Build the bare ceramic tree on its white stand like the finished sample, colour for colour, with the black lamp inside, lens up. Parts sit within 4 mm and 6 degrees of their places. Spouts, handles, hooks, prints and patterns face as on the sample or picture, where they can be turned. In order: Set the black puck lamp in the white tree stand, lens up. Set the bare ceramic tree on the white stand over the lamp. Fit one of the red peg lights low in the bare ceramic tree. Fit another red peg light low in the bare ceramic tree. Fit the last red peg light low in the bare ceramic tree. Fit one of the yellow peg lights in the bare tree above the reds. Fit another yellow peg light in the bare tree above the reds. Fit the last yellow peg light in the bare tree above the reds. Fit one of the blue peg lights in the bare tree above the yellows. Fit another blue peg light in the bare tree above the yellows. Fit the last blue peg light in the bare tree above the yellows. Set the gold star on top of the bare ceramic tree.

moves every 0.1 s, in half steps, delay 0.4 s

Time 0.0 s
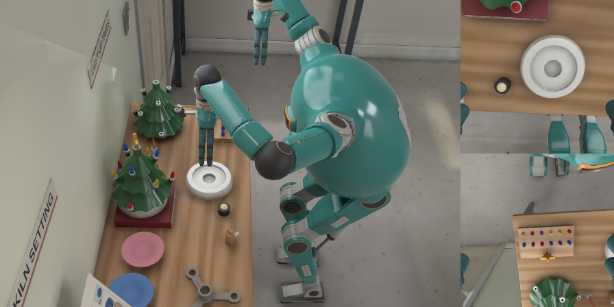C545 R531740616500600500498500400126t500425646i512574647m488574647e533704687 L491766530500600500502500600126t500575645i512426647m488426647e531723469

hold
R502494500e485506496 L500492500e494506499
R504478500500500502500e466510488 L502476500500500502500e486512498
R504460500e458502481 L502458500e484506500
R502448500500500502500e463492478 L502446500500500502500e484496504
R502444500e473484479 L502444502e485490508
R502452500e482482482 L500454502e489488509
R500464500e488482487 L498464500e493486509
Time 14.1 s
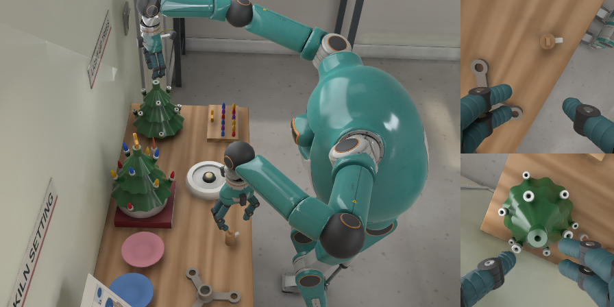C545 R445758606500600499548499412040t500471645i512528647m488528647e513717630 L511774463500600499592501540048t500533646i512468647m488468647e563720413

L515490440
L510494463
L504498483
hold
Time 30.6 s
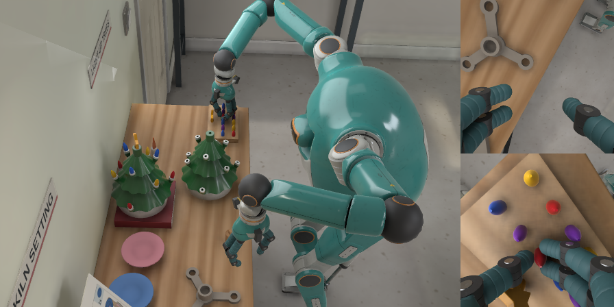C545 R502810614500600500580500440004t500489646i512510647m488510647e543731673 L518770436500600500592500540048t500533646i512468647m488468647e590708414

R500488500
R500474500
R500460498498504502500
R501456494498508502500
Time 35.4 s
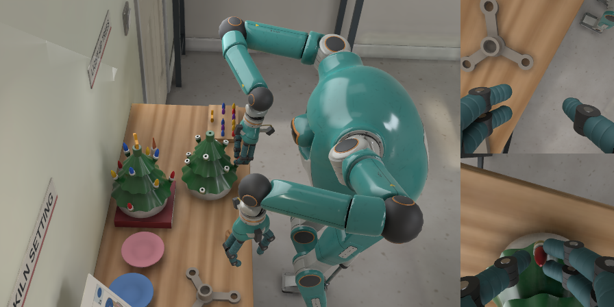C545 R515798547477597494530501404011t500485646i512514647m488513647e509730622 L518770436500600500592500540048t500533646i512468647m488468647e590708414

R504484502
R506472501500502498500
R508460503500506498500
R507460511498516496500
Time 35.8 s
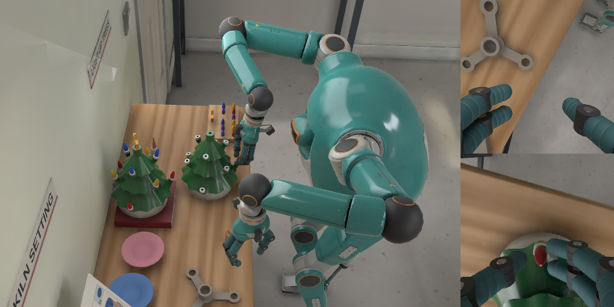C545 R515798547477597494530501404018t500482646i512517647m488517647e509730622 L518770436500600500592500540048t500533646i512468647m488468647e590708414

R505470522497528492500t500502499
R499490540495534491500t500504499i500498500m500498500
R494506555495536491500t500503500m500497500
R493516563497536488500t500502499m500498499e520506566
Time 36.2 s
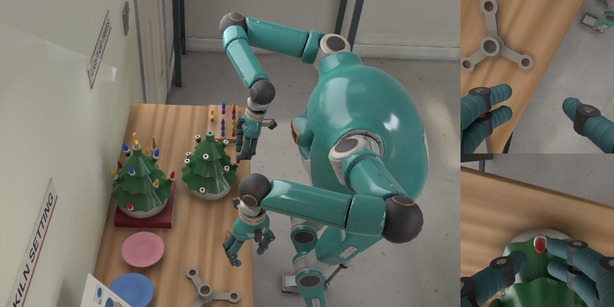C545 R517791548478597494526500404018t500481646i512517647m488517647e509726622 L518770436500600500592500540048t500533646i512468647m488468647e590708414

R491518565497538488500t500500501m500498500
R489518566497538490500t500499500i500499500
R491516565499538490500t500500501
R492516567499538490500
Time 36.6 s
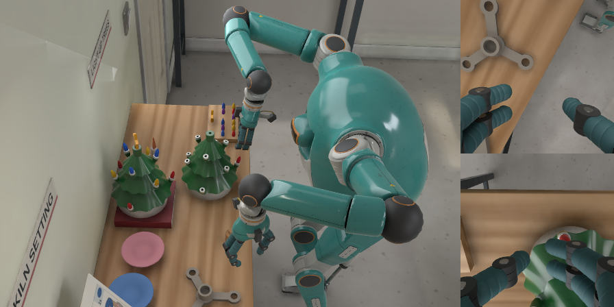C545 R517789557483598495501496400014t500484645i512516647m488515647e512725631 L518770436500600500592500540048t500533646i512468647m488468647e590708414

R490518568499538492500
R491518565501538492500
R491516563501538492500
R491518559501536492500t500500499
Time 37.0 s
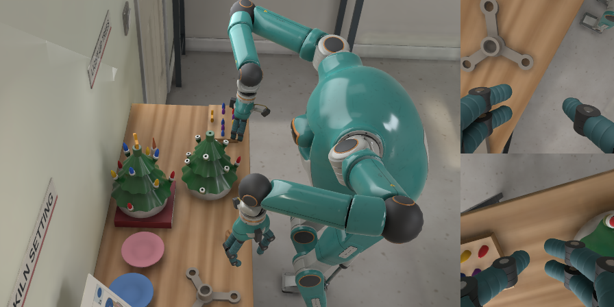C545 R515793571490599497473495404013t500484646i512515647m488514647e518727645 L518769436500600500592500540048t500533646i512468647m488468647e590708414

R492520553501534492500
R496524533501528494500
R497526512502520496500
R498518502502510498500
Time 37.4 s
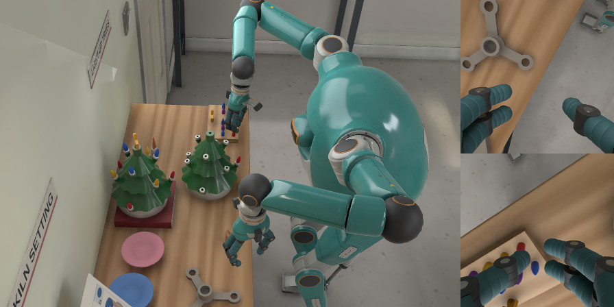C545 R513797586496600499447497415012t500485646i512514647m488514647e526729658 L518770436500600500592500540048t500533646i512468647m488468647e590708414

hold
hold
hold
R502508498
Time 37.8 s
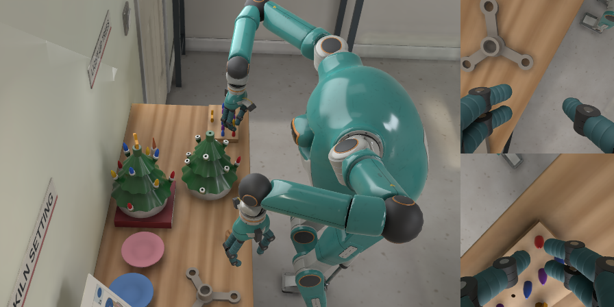C545 R513802592500600500433500426012t500485645i512514647m488514647e530731663 L518769436500600500592500540048t500533646i512468647m488468647e590708414

R502518498e498502498
R502526500
R502528500498500500500
R504528500
R500520500
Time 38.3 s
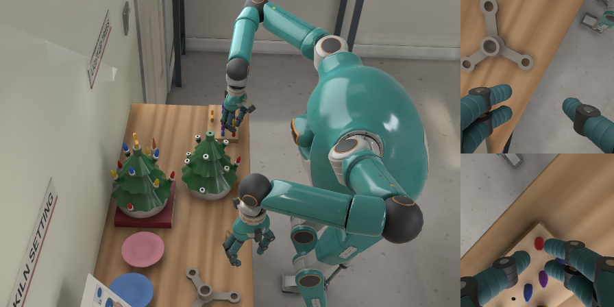C545 R513804591500600500432500427012t500485645i512514647m488514647e530732663 L518770436500600500592500540048t500533646i512468647m488468647e590708414

R500510500
R500504500
hold
Rt500503500i500496500m500496500
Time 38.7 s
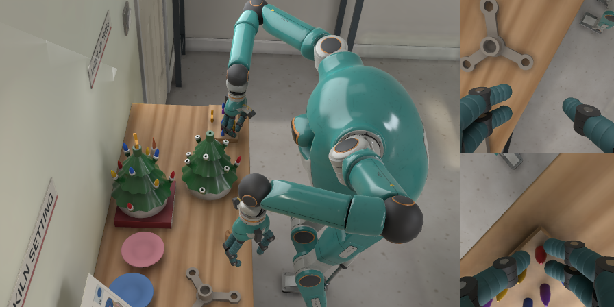C545 R513809591500600500432500427012t500485645i512514647m488514647e530734662 L518770436500600500592500540048t500533646i512468647m488468647e590708414

Rt500504500i500495500m500495500
Ri500495500m500495500
Rt500504500i500495500m500495500
Rt500504500i500495500m500495500
Rt500499500i500495500m500494500
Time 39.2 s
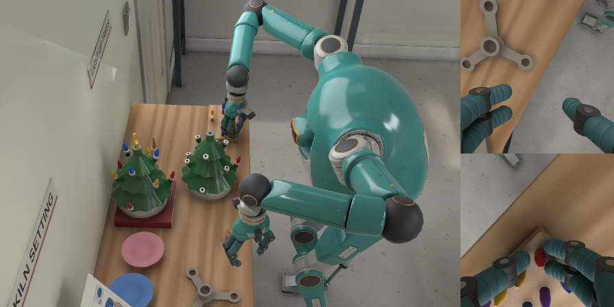C545 R513810591500600500432500427012t500485645i512514647m488514647e530735662 L518770436500600500592500540048t500533646i512468647m488468647e590708414

Rt500501499i500499499m500498499
hold
R500498500t500505499i500499499m500498499
R500488500
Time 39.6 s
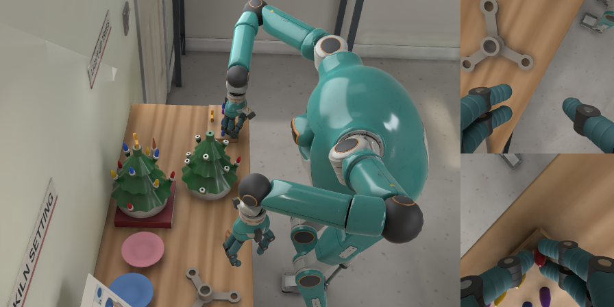C545 R513810591500600500432500427002t500489645i512509647m488509647e530735662 L518770436500600500592500540048t500533646i512468647m488468647e590708414

R500476500
R500464500500502498500
R496456496498506496500
R478460484498510496500
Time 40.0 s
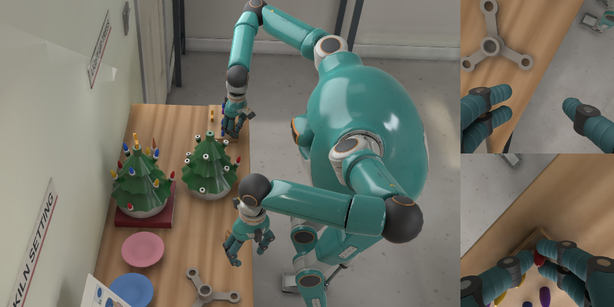C545 R513810591500600500432500427002t500489645i512508646m488508647e530735662 L518770436500600500592500540048t500533646i512468647m488468647e590708414

R460468470495512495500
R442470452495516493500
R427470440495518491500
R420470435493518491500e452496435
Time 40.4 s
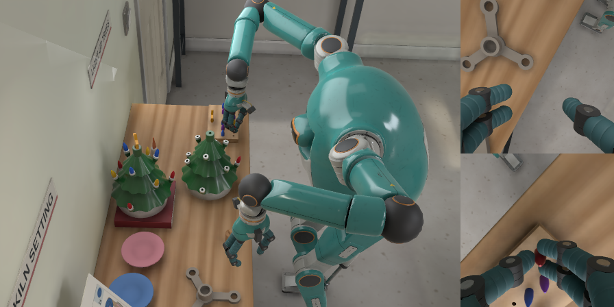C545 R513804591501600499431500427001t500490646i512508647m488508647e530732663 L518770436500600500592500540048t500533646i512468647m488468647e590708414

R420470435493520491500e456494433
R420468435493520491500
R420468435495520491500
R422470437495518491500
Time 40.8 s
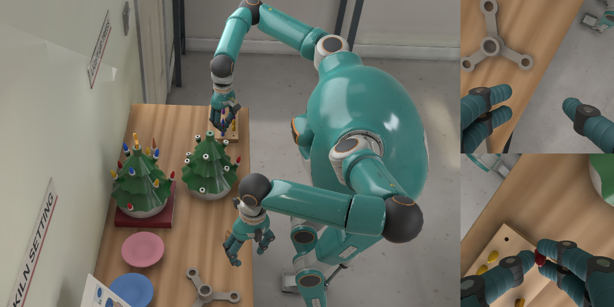C545 R501796582506600495423502436001t500490646i512508647m488508647e523731654 L518769436500600499592500540048t500533646i512468647m488468647e590708414

R427474442495518491500
R442482454497516492500
R462492468497512494500
R482506482498508496500
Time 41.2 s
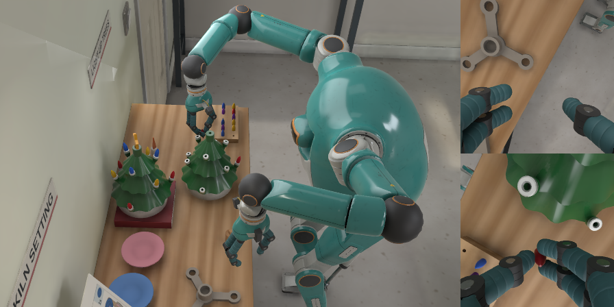C545 R484789568513598488415505448001t500490646i512508647m488508647e514730639 L518769436500600499592501540048t500533646i512468647m488468647e590708414

R495518491498506498500
R502516496
hold
hold
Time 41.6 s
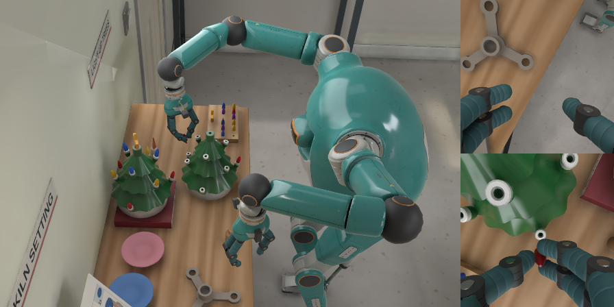C545 R472785557519597484410510457001t500490646i512508647m488508647e509731624 L518770436500600500592500540048t500533646i512468647m488468647e590708414

hold
R504510504500500498500
R511522505500500496500
R512532503500500496500e501510506
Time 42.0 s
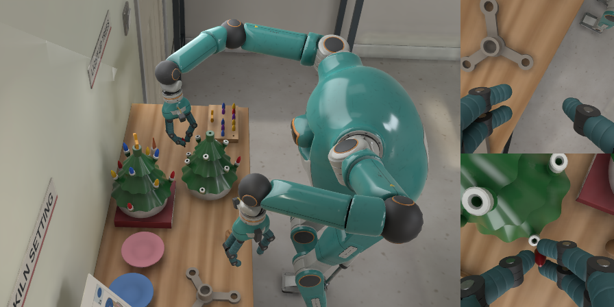C545 R472787556519597482409511459001t500490646i512508647m488508647e509733623 L518770436500600500592500540048t500533646i512468647m488468647e590708414

R510534499
R510530497500500498500
R508524497
R504518498
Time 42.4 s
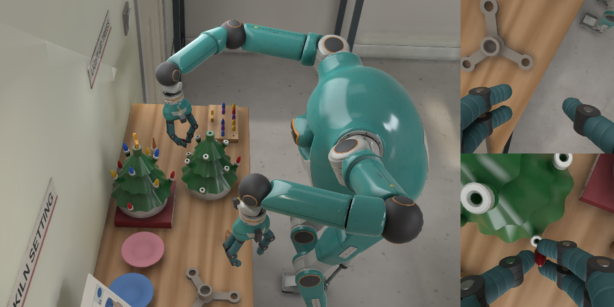C545 R473790557521596482409512459001t500490646i512508647m488508647e509734624 L518770436500600500592500540048t500533646i512468647m488468647e590708414

R502514498
R502508498
hold
hold
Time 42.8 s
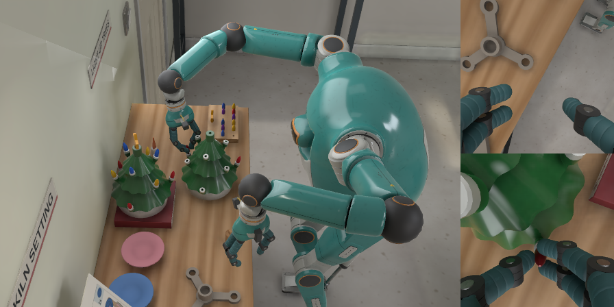C545 R475796556522596482410513460001t500490646i512508647m488508647e509737624 L518770436500600500592500540048t500533646i512468647m488468647e590708414

Rt500501499m500498498
Rt500498500i500503500m500502499
Rt500494500i500507500m500507499
Rt500493500i500509500m500509500
Rt500494500i500509500m500509500
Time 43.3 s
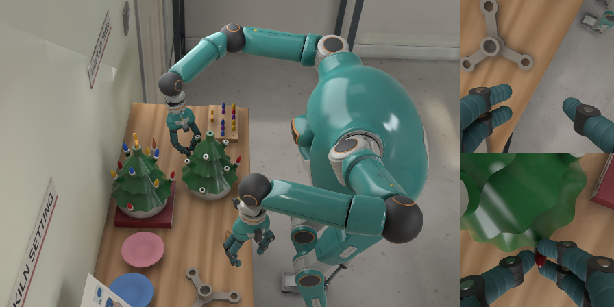C545 R475797556522596482409513460001t500490646i512508647m488508647e509738624 L518770436500600500592500540048t500533646i512468647m488468647e590708414

Ri500505500m500505500
Ri500502500m500502500
hold
R498496502
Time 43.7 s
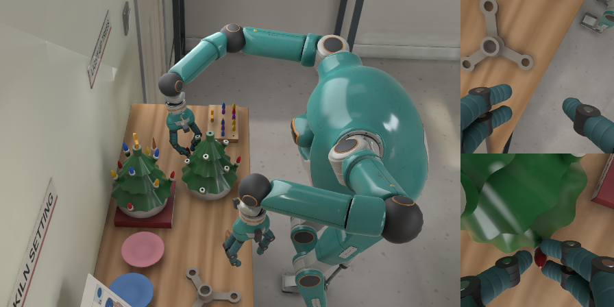C545 R475798556522596482410513460010t500485646i512513647m488513646e509738624 L518770436500600500592500540048t500533646i512468647m488468647e590708414

R498490502
R495478505
R491462507
R491456513502504502500
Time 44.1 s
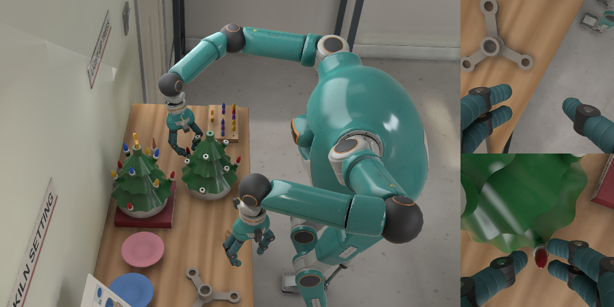C545 R475798556522596482410513459018t500482646i512518647m488517646e509738624 L518770436500600500592500540048t500533646i512468647m488468647e590708414

R500464520504506504500
R516480536506508503500t500502500i500499500m500499500
R533498555506510503500t500502499i500498499
R547510573506512503500i500499500e532484583
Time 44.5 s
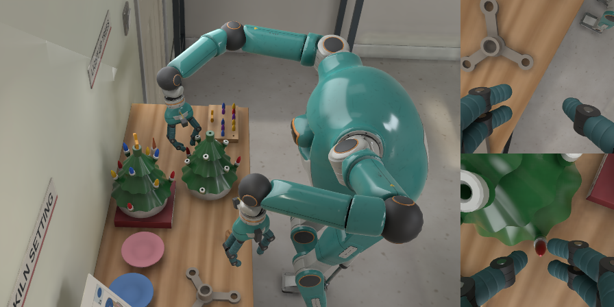C545 R473792557522596482409513460018t500482646i512518647m488517646e509736624 L518770436500600500592500540048t500533646i512468647m488468647e590708414

R554516584509514505500t500502500i500498500m500499500e541484590
R557516590509516505500t500500501i500500501
R559518590509516505500t500501500i500499500m500499500
R559516590509514505500i500499500m500498500
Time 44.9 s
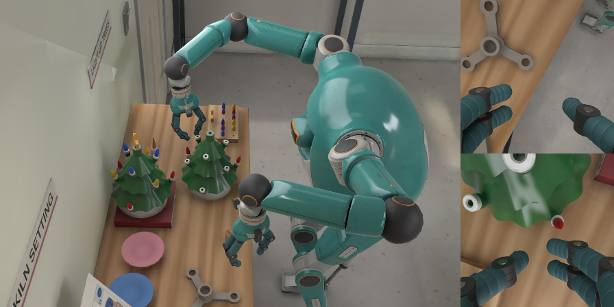C545 R478789566518597485407512467016t500484645i512517646m488517646e511732632 L518770436500600500592500540048t500533646i512468647m488468647e590708414

R559516588509514505500
R559516588509516505500
R559516590509516507500i500499500
R557516588507514507500t500499501
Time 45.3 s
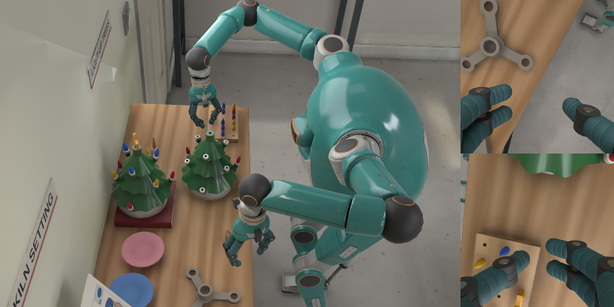C545 R490792585512599490403509478014t500484645i512516647m488516646e522729652 L518770436500600500592500540048t500533646i512468647m488468647e590708414

R556514586507514505500e587478558
R549514575507514505500
R539514560505510505500
R527518539504508504500
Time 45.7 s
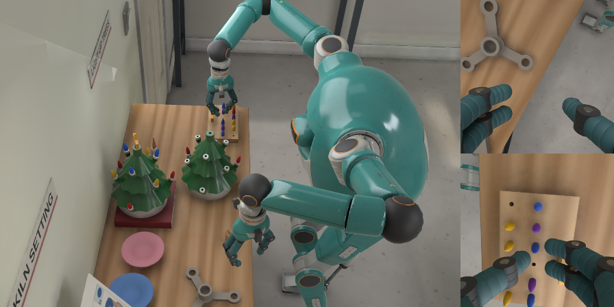C545 R503796605505600495401505490012t500485645i512515647m488514646e537727668 L518770436500600500592500540048t500533646i512468647m488468647e590708414

R512524519502506502500
R502520504
R500510500
hold
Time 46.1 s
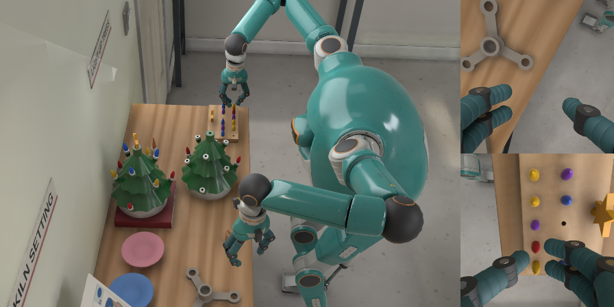C545 R513799620501600499400501499013t500484646i512515647m488514646e554724678 L518769436500600500592500540048t500533646i512468647m488468647e590708414

hold
R498510500502502500500
R498520500
R500528498
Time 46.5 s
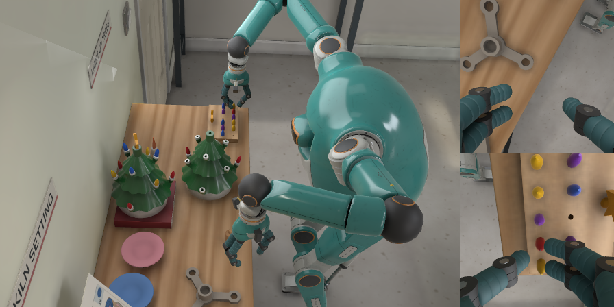C545 R514802621500600499400500501013t500484646i512515647m488514646e556724679 L518770436500600500592500540048t500533646i512468647m488468647e590708414

R500532500
R500528500
R500520500
R500510500
R500504500
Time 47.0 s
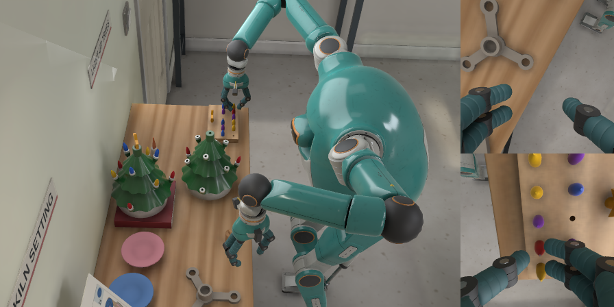C545 R513806621500600500400500502013t500484646i512515647m488514646e555726679 L518770436500600500592500540048t500533646i512468647m488468647e590708414

hold
Rt500505500i500496500m500497500
Rt500506500i500495500m500496500
Ri500495500m500496500
